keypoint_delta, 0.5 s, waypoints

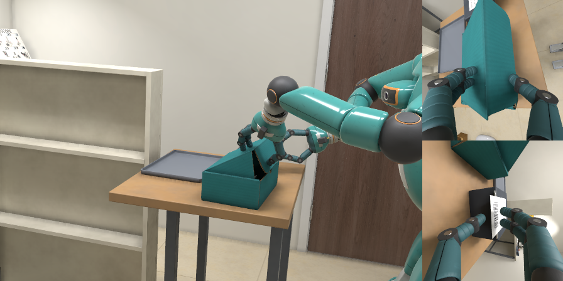R 254 369 1492, -93 35 -7, -36 -93 10, 25, tips 0 -21 145, 12 21 147, -12 20 146. L 143 312 1210, -11 78 61, 81 43 -40, 57, tips 0 37 145, 12 -34 146, -12 -40 146. Base. Camera 447, 1 23 97, 100 -5 0

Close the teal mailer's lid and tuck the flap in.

R500500500501505499498496500t500500500i500500500m500501500 L506507500453488515497492497t500492499i500505500m500507500 B500500500
